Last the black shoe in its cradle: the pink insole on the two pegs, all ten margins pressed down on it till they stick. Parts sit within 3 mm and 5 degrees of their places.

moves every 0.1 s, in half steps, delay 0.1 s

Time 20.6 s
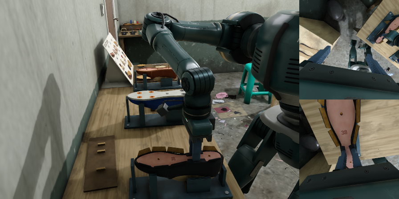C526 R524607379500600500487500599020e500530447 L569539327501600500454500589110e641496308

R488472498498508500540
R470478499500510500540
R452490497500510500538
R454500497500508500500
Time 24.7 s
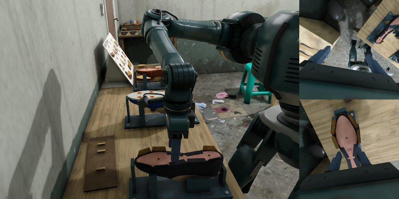C526 R507602378491600499495500600057e500528450 L569539327501600500454500589110e641496308

R448500497498498514500
R464502499498498510525
R482502500500500506500
hold
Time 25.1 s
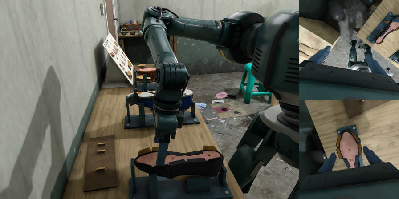C526 R499602378483599499494500600091e500527450 L569539327501600500454500589110e641496307

hold
R500502498
R500512498
R500522500500500500487
R500518502
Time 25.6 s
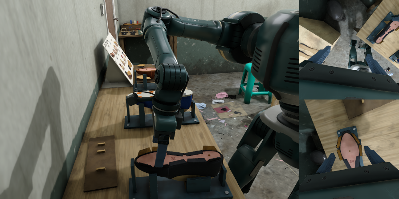C526 R499604377483599499494500600091e500528450 L569539327501600500454500589110e641496307

hold
R500500500
R500500500500500500490
R500498500500500500490
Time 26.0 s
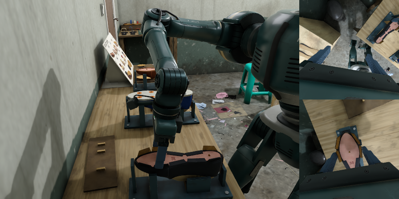C526 R499605378483598499494500600078e500529450 L569539327501600500454500589110e641496307

R502500500500500500496
hold
R500500500500500500497
R500500500
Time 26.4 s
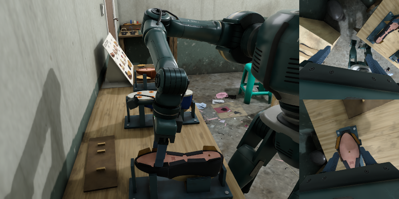C526 R499605378482598499494500600064e500529450 L569539327501600500454500589110e641496307

R500500500500500500491
hold
R500504500500500500490
R500510500
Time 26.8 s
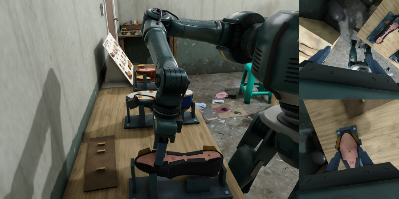C526 R499605377482598499494500600052e500528450 L569539327501600500454500589110e641496307

R500516502502500498491
hold
hold
hold
